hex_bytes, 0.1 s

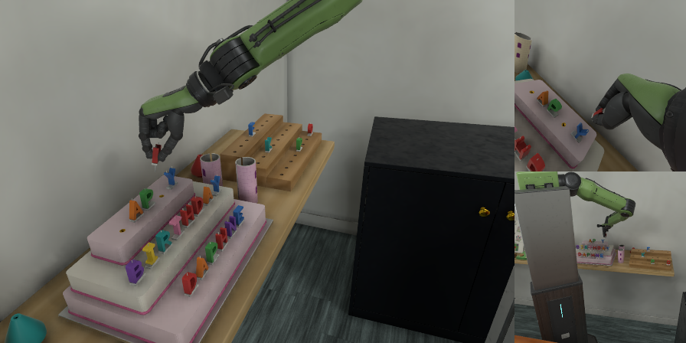R -204 295 627, -31 95 -5, -95 -30 5, 0, tips 15 35 124, 16 56 126, 7 45 64, -10 42 57. Base. Camera 478, -2 48 88, 100 4 0

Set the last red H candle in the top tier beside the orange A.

9258697DE80C7BA8DAFFF800800800800800800800800800800800800800800800
